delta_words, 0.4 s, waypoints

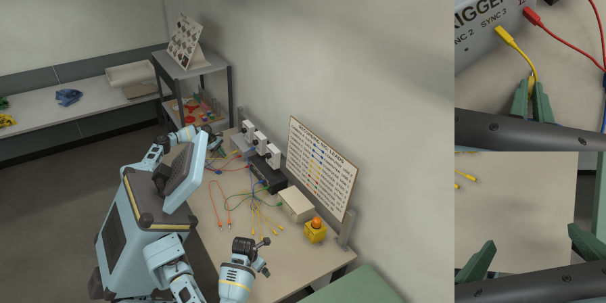R 71 1162 694, 26 94 23, 66 0 -75, 110. L -78 1293 1566, 55 77 -33, -50 -1 -86, 9. Base. Camera 1310, -3 63 78, 100 4 0

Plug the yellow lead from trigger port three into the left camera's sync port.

R right 1 away 1 L right 10 up 45 near 8 ccw 6 close 9
